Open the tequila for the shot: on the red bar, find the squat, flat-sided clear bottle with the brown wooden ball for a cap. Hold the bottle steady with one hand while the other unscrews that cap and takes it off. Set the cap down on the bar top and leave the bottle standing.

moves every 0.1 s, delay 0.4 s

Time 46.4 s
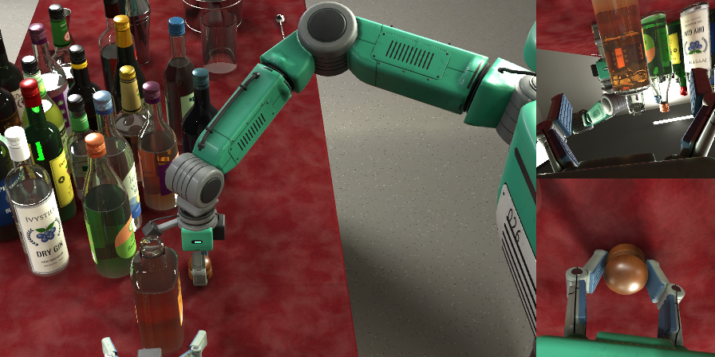C542 R473763485500600500498500600042e531672537 L462731421491534594400500490116e536705320

hold
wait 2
R502492500
R502481499
R502468500e504488504
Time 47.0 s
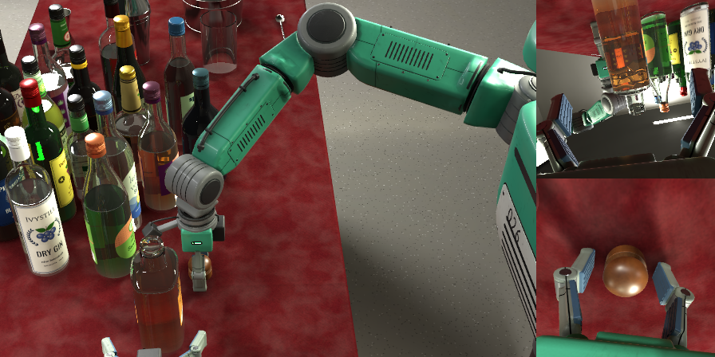C542 R473763485500600500498500600066e531673537 L462731421491534594400500490116e536705320

R503458502e506486507
R504453507
R506453512
R507458515
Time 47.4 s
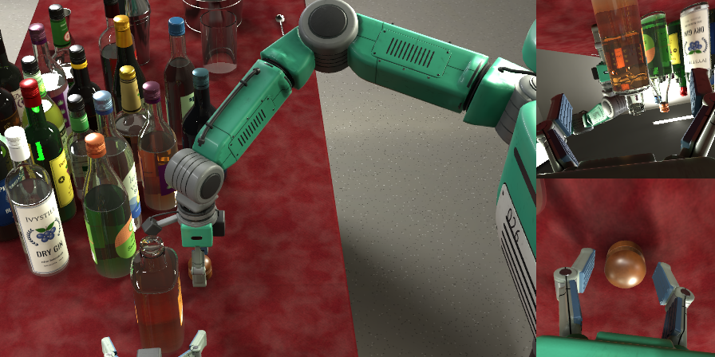C542 R473757485500600500498500600066e532669538 L462731421491534594400500490116e536705320

R507466513
R505478508
R503489503
hold
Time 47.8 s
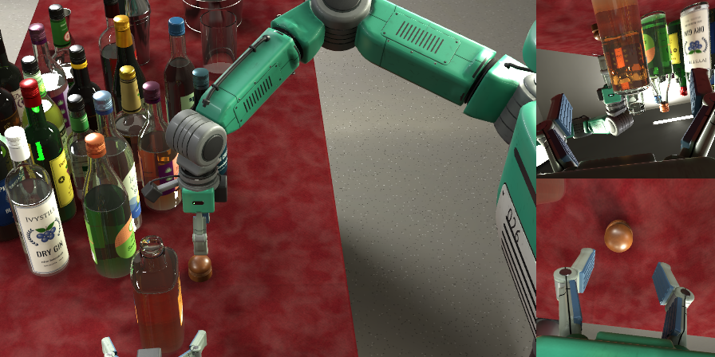C542 R475740489499600500498500600066e536663543 L462731421491534594400500490116e536705320

hold
hold
hold
hold
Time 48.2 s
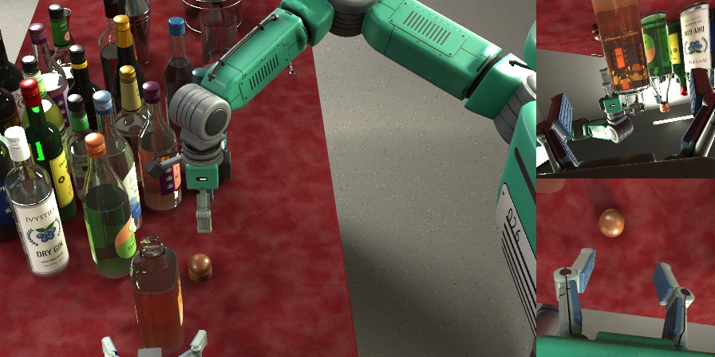C542 R476733492500600500498500600066e539658546 L462731421491534594400500490116e536705320

hold
hold
R501499499
hold
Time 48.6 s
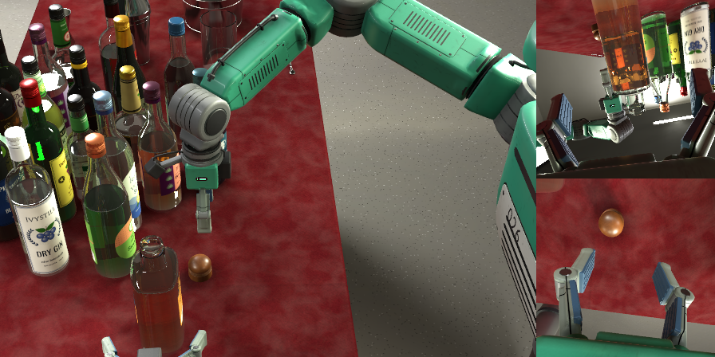C542 R476733492500600500498500600066e539658546 L462731421491534594400500490116e536705320

R501498499
hold
hold
hold
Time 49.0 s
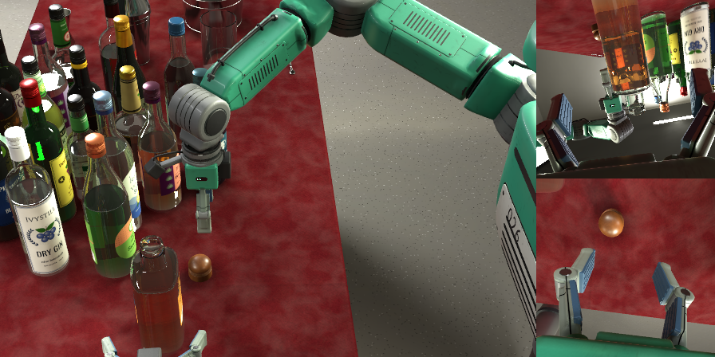C542 R476733492500600500498500600066e539658546 L462731421491534594400500490116e536705320

done
